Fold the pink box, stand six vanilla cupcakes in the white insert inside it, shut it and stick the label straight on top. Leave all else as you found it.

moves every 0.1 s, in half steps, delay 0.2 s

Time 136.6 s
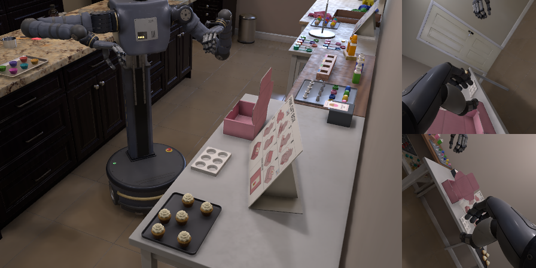C531 R405673682538585463592462506029t515524625i521569625m504569625r488570622l472571609e296647735 L514671727499586449568538563032t515477624i521430625m504429625r488429621l472427609e539702809

R498500500 B555496421
B553496422
R496500501 B550496428
B546497435
L500498504 B540497444
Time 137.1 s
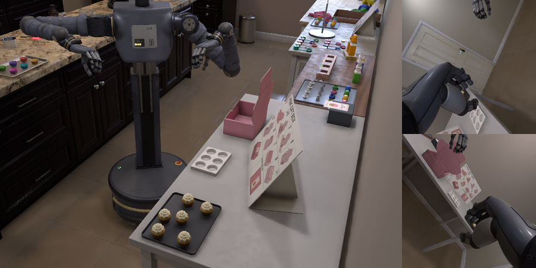C531 R381673663526585454590462480029t515524625i521569625m504569625r488570622l472571609e292647745 L498671675485586451583538541032t515477624i521430625m504429625r488429621l472427609e546702748

R502500502 B533498454
B525498466
L501498506 B516499479
B507499491
R503496504500500500500 L505498507 B503499502
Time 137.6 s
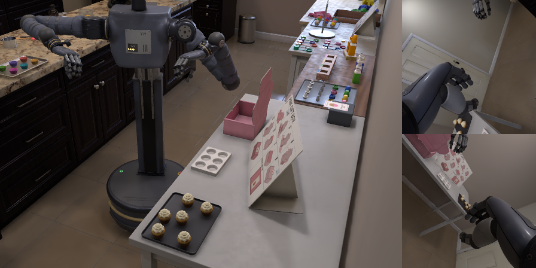C531 R365673655519585451586462466029t515524625i521569625m504569625r488570622l472571609e291647751 L483671649478586455589537527032t515477624i521430625m504429625r488429621l472427609e542702713

B504499512
L502500500500498500500 B507499521
R501502496 B510500530
L500502496 B514500538
B517500546
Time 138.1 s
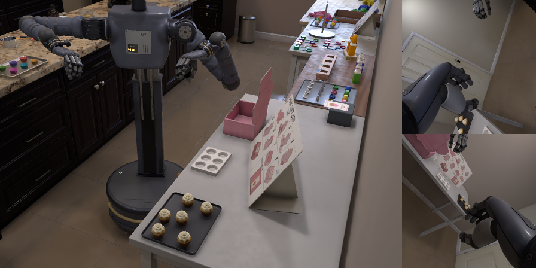C531 R369672651520585452587461469029t515524625i521569625m504569625r488570622l472571609e290647745 L488671650480586453587537531032t515477624i521430625m504429625r488429621l472427609e542702715

R504500500 L502500502 B519500554
B521501562
R502500498 B524501568
B526501573
L502502498 B528502578
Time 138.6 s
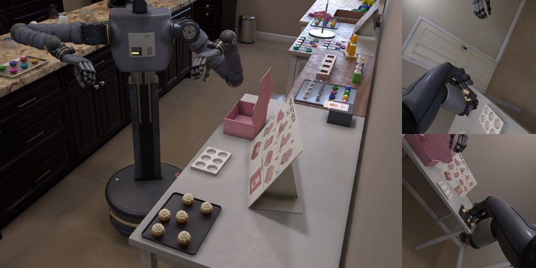C531 R390673632529585456591461485029t515524625i521569625m504569625r488570622l472571609e294647712 L506671652489586450580537547032t515477624i521430625m504429625r488429621l472427609e547702726

L502500500 B529502584
B530502586
B530502587
L501500503 B531503589
R502500501 B531503589
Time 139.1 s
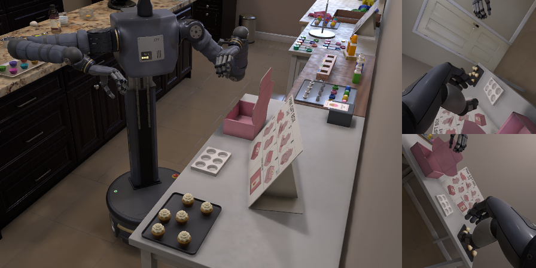C531 R426673610540585466592462511029t515524625i521569625m504569625r488570622l472571609e311647661 L532671663503586449564537567032t515477624i521430625m504429625r488429621l472427609e551702744

B531503586
B530503582
B529503579
B527503575
L500500500 B525502569
